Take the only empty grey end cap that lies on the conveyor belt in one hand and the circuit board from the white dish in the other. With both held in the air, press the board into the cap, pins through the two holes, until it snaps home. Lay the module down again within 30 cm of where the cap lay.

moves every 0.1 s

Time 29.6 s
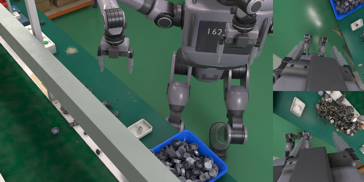C543 R482694486500600500401500511094e469641557 L583669471500600500401500512094e648627499

R500500500500500500460
R498502498498502501460
R494506495494504501460
R490509492490506502500
R486512490486509503467
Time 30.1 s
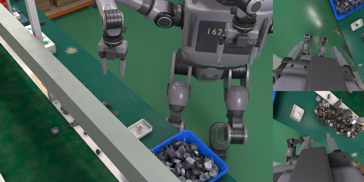C543 R479697484497599490402499518054e467644560 L583669471500600500401500512094e648627499

R485513489485510503500
R485513488484510503500
R485512488484510504500
R485512488485510504500
R484512489485510503500
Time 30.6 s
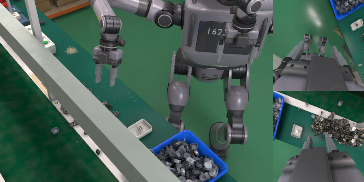C543 R471704478487592464407501537046e461656567 L583669471500600500401500512094e648627499

R483512489484511503500
R483512489484511504500e493539507
R484512488485511504500e498517507
R484513488487512504500
R483514488489514504500
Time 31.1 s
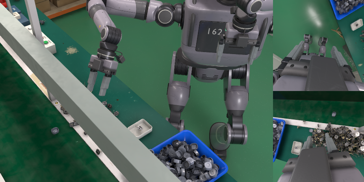C543 R463711472471579445416507554046e459670571 L583669471500600500401500512094e648627499

R482515487491515504500
R481515487493517504500
R480514489495519504500
R482515490498519504500
R485514490501519504500
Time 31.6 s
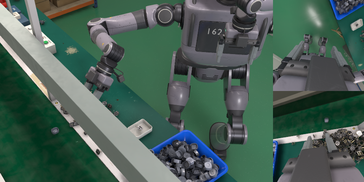C543 R453719465449571452437507577046e459696560 L583669471500600500401500512094e648627499

R487513489503519503500
R487513490504518502500
R488513491505518501500
R489512491505518501500
R490512491505518502500
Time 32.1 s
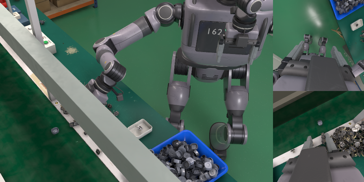C543 R447725460434572478466498594046e467708541 L583669471500600500401500512094e648627499

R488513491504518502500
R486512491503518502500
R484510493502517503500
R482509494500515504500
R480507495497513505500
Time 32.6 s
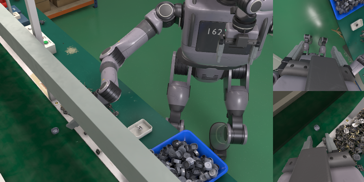C543 R439731456427568502497494600046e476710526 L583669471500600500401500512094e648627499

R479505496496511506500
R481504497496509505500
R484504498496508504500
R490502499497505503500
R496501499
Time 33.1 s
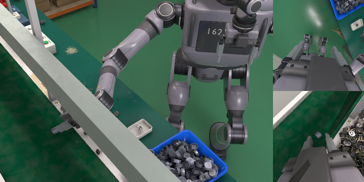C543 R431733455423563509511500599046e479709521 L583669471500600500401500512094e648627499

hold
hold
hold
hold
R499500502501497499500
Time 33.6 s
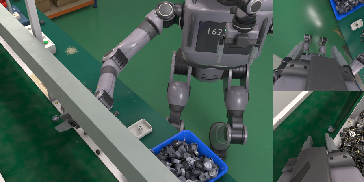C543 R431733455423563508510500599046e479709521 L583669471500600500401500512094e648627499

R498501504502494498500
R496501506502490496500
R495502508503487495500
R494501510504485495500
R494501510504484495500e482495528
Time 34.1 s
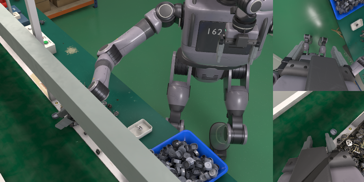C543 R428734459428569495488494599046e473709531 L583669471500600500401500512094e648627499

R494501510503484495500
R495502510503484495500
R496502509502484495500
R496501509501484495500
R496501508501484495500
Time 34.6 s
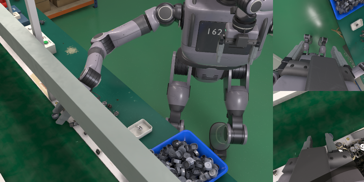C543 R426735464438576478459493591046e465705546 L583669471500600500401500512094e648627499

R497501508501484495500
R498502508501484495500
R497501508500484495500
R497501508500484495500
R498501507500485495500
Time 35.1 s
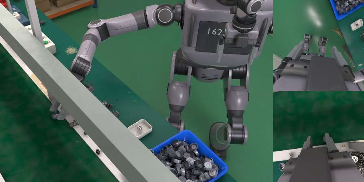C543 R424735468455581463434497575046e460697559 L583669471500600500401500512094e648627499

R499501506500487496500
R499500504500491497500
R499500502
hold
hold
hold
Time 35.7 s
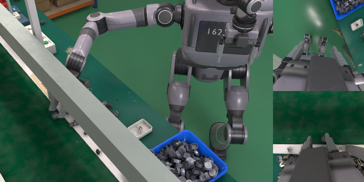C543 R424736470462582458426500567046e458691564 L583669471500600500401500512094e648627499

R498501502
R495502505501501499500
R491503507501502499500
R489506508501503499500
R491509505501502499500
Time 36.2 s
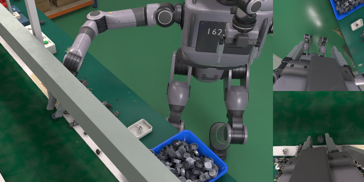C543 R420738473462583460428500570046e458690565 L583669471500600500401500512094e648627499

R495510501
R497510498
R498508498
hold
R500501500
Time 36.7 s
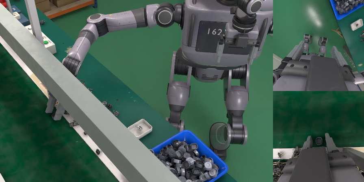C543 R419741473462584461428500570046e459693564 L583669471500600500401500512094e648627499

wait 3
R500500500500500500472 L500500500500500500460
L500500500500500500460
L500500500500500500460
hold
hold
L500500500500500500480
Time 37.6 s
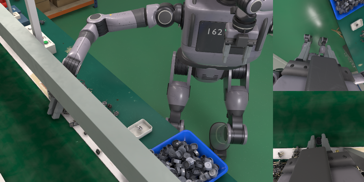C543 R419741472462584461428500570023e459693564 L583669471500600500401500512054e648627499

hold
hold
R500498500499501501500 L500502499500501501500
R499493500497502503500 L501505497499503503500
R500486499494503506500 L502510494497506505500
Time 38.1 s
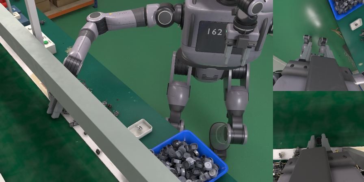C543 R418739473459581459430500571023e458691565 L583670470497600499401498515044e650628498

R502481499492504508500 L503515490496509508500
R506477499492505508500 L504518488495511510500
R512476499495505506500 L504519488495512510500
R517477499497504503500 L503519489495512510500
R521479498498502502500 L503518489495511510500
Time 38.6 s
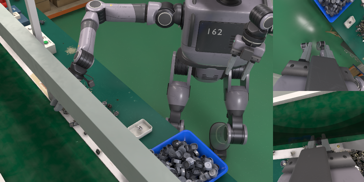C543 R424728472447572455436500577023e458679568 L585680464479598493408483535044e662633493

R528482495 L504518489494511511500
R536488491501498500500 L503517489494511511500e525514495
R543492488502496499500e502538487 L501517488493510510500
R547493487502495499500 L500516488492509510500
R550493485502495499500 L500515489492509511500
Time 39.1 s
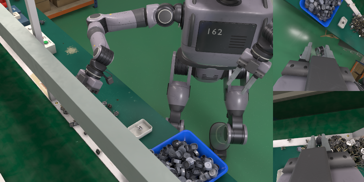C543 R446721466450573453431499573023e459692563 L586689458458590487421472555044e675641490

R551495485502495499500 L499514489492508511500
R551494484502494499500 L498514489491507511500
R550494485502494498500 L497513489490506511500
R550494485502494498500 L497512489489505511500
R550494485502495498500 L496510490489505511500
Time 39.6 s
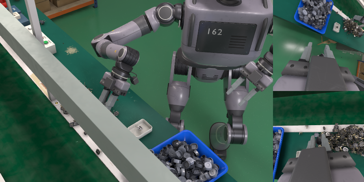C543 R473718458457576451424499565023e465706544 L584696452439576478435468569044e685650488

R551494484502495499500 L495509490489505511500
R551494484502494499500 L495509490489504511500
R551494485501494498500 L495509491488503511500
R551493485501494498500e524501465 L495508491488503511500
R551493485502494498500e520489466 L494507491489503511500
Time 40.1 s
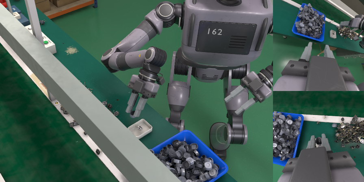C543 R501714449464578449417499556023e478710524 L581701447423556469447472580044e691659488

R552493484502494498500e517479467 L494508491489503511500e504513497
R551493485502494498500e517474470 L495508492489503511500
R551494485502494498500e519472471 L495507492488503511500
R551494485502494498500e521470472 L495507492488503511500
R551493485502494498500e523470474 L495507491489503511500
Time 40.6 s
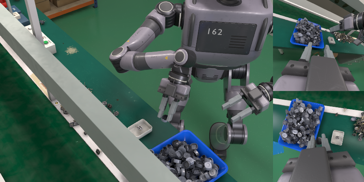C543 R529711441471581449412499548023e488696507 L578705442412532464457479588044e693673486

R551492485501494498500e526468476 L496507491488503511500
R551493485501494498500e530470478 L496507492488503511500
R551493485502494498500e534478480 L496508492488503512500
R548494486502494499500e537485482 L495508492488503512500
R541495488501495499500 L496508493489503511500
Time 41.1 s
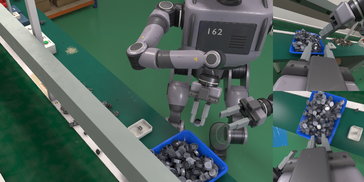C543 R555707433478583449408499538023e504683495 L575708438406505466466491593044e693697488

R535495490501496499500 L496507493489503511500
R525497493501497499500 L496506494490502510500
R515498496500498499500 L497506495491502508500
R508498498 L498503497494501506500
R503499499
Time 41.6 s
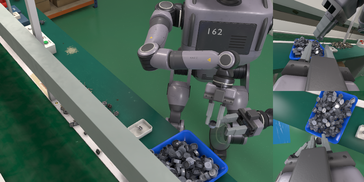C543 R565706430481584449406500535023e515681492 L574711435406486470470500595044e687708489

L500500500
R500500500
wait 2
L496499499
L492498498
L486496496500501500500
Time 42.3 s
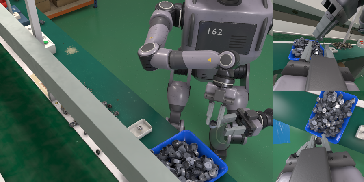C543 R565706430481584449406500535023e515681492 L572711435406486470469500595044e686709489

L482495495
L482496495
L484497496
L487497496
L490498497
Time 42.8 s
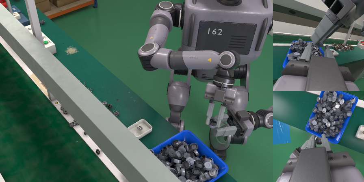C543 R565706430481584449406500535023e515681492 L564709433405486471470500596044e678708485

hold
hold
L500500499
hold
hold
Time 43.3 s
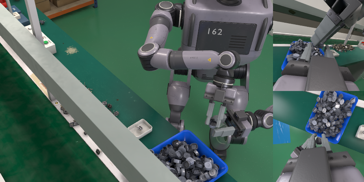C543 R565706430481584449406500535023e515681492 L562708432405486470470500595044e677708485

L500500501500500500460
L500500500500500500460
L500500500500500500460
L500500500500500500468
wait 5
R500500500500500500516
hold
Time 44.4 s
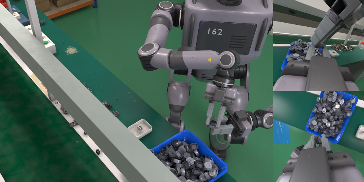C543 R565706430481584449406500535023e515681492 L562708432406486470470500595026e677708485

hold
hold
hold
hold
R499497500
R498492499
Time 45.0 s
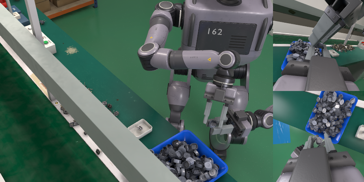C543 R564705430481584449406500535039e515681492 L562708432405486470470500595026e677708485

R491485497
R483480495
R472484498500503500500
R464496506499509501500e475496508
R462508516498514502500e471494510
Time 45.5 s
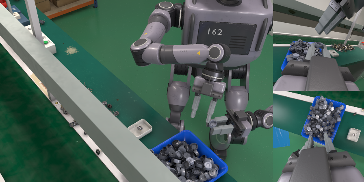C543 R551699431476583450410500543039e508678494 L562709432405486471470500595026e677708485

R465514523497517503500e471489512
R466516527497519503500e473484513
R466518528498519503500e475484514
R467518527498519502500e479482514
R467518528498519502500e482480514
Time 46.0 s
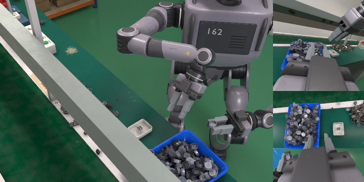C543 R533708445456579457429499571039e494670501 L562709432405486471470500595026e677708485

R468517528498519502500e486480513
R467517528497519503500e486480514
R468519526498518503500e489482513
R470520522498516502500e491486511
R474522513499511501500e492494508
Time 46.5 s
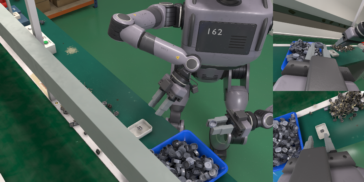C543 R516718459441574470455500589039e487661508 L562708432405486471470500595026e677708485

R479524502499506500500e494503504
R485522496500502500500e495511501
R490517496e495510501
R494510497e498505500
R497504498
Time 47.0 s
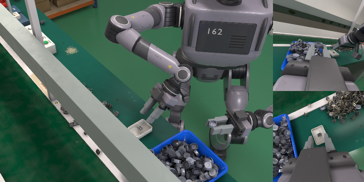C543 R510727457439574472458500591039e484664510 L562708432405486470470500595026e677708485

hold
hold
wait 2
R499502499
R497505497
R493509495
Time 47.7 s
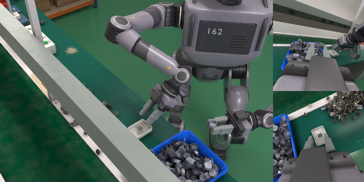C543 R509728457440574471457500590039e484664510 L562708432405486470470500595026e677708485

R491511494
R491511494
R492510495
R493508496
R494507496
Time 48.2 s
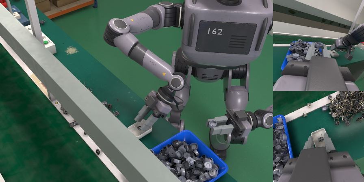C543 R504734454440574471457500590039e483667510 L562708432405486470470500595026e677708485

R495506497
R496505498
R497503499
hold
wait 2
R500500500500501500461
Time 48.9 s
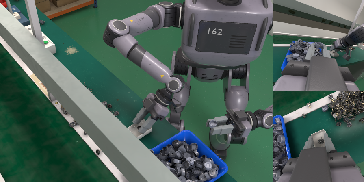C543 R503735453440574471457500590039e482668510 L562708432405486470470500595026e677708485

hold
R501500500500500500500
hold
hold
hold
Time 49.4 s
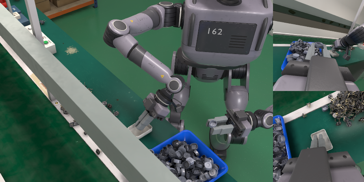C543 R503735453439574472458500591000e483668510 L562708432405486470470500595026e677708485

hold
hold
R500497500
R500492500
R502485499500498500500
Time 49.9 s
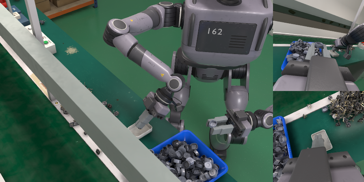C543 R503733453439574472457500591000e482668510 L562708432405486470470500595026e677708485

R505478497500495500500
R510476493500490500500e499485505
R515481491500485500500
R518485489500482500500 L500500500500501500500
R519486488500482500500
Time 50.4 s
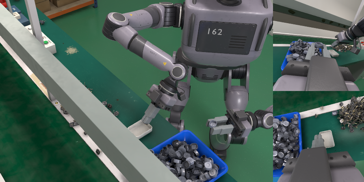C543 R510723449448575458437500578000e482662512 L562708432405486471471500596026e677708485

R519487489500482500500
R520487489499481500500 L500500500500501500500
R520487489499481500500
R520486489500481500500e500493503 L500500500500501500500
R520486489500482500500e500492503 L500500500500501500500
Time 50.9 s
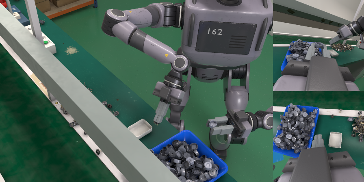C543 R521716443465574443415500552000e481659514 L563709432405486473472500596026e677707484

R519487489500482500500e499495503
R520487489500481500500e499496503 L500500501500501500500
R520487490500482500500 L500500501500502500500
R520487491500482500500
R520487490500481500500 L500500499500501500500
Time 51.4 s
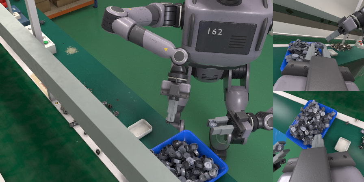C543 R531709437486575435402500520000e481657515 L562708432404486475475500597026e676705483

R520486491500481500500 L500500500500501500500
R520487491499482500500
R520486491499482500500 L500500500500501500500
R520487491500481500500e503497499
R520487492500482500500e504496498 L500500500500501500500
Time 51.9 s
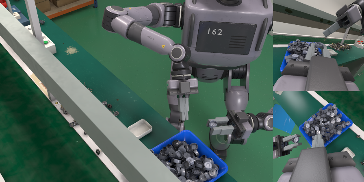C543 R542702432509574434401500486000e481656515 L562709432404486476476500597026e676704483

R520487492500482500500
R520487492500481500500 L500500500
R521487492500481500500
R520487492500481500500
R520487493500481500500
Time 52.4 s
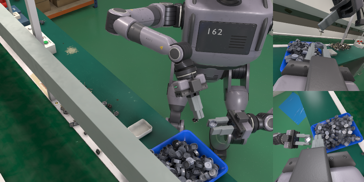C543 R553695428531575441411500454000e484657512 L563709432404486477476500597026e676704483

R520488494500482500500
R521488495499482500500
R523491500499484500500e511501491
R525498509500489500500
R523504514500494500500
